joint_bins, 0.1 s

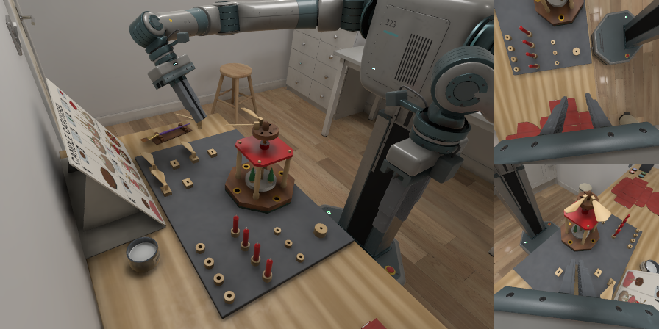R joints 79 40 -74 72 -64 94 -88, 647 -214 183, -30 52 -80, 85 52 2, 8. L joints 93 60 -84 118 -85 97 -31, 520 330 224, 1 0 -100, -100 -1 -1, 45. Torso joints 759. Base. Camera 952 495 622, -44 -65 -62, -85 52 6

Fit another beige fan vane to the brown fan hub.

131 128 125 134 131 133 123 0 128 128 128 128 128 128 128 89 128 128 128 128
